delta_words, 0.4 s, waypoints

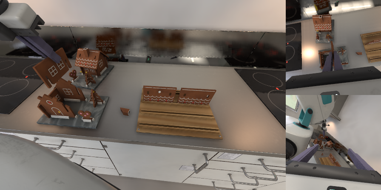R 286 40 -36, -68 7 73, 66 -35 66, 128. L -304 194 377, 5 90 44, 99 0 -12, 7. Base. Head 25 44. Camera 454, 0 70 71, 100 0 0

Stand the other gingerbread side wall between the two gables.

R right 0 L left 7 down 126 near 1 ccw 2 open 1 B500500500 E500500
